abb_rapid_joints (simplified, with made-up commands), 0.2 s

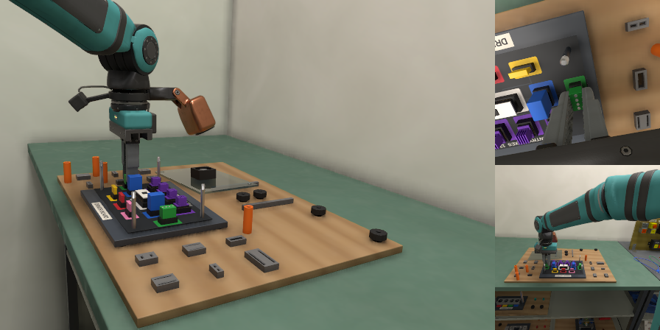R joints -57 1 110 0 69 39, 380 499 53, 0 1 -100, -31 95 1, 12. Camera 411 -262 256, 24 94 -23, 97 -23 5
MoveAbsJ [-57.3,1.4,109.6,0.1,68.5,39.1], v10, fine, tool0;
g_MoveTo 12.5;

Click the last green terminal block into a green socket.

MoveAbsJ [-57.2,1.3,109.5,0.2,68.8,39.1], v10, fine, tool0;
g_MoveTo 23.5;
